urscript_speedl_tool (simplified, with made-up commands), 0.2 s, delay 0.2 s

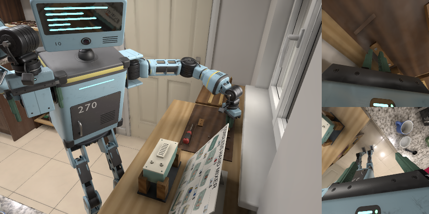R -361 343 565, 0 100 0, -75 0 -66, 110. L 410 708 1036, 7 100 4, -36 -1 93, 18. Base. Camera 760, 1 50 87, 100 -2 0

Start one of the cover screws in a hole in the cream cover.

right: speedl(in_tool([0.000, 0.000, 0.000, 0.00, 0.00, 0.00]), a=5)
right: rq_move(0)
left: speedl(in_tool([0.009, 0.000, 0.037, 0.00, 0.00, 0.00]), a=5)
left: rq_move(214)
set_base([0.000, 0.000, 0.00])
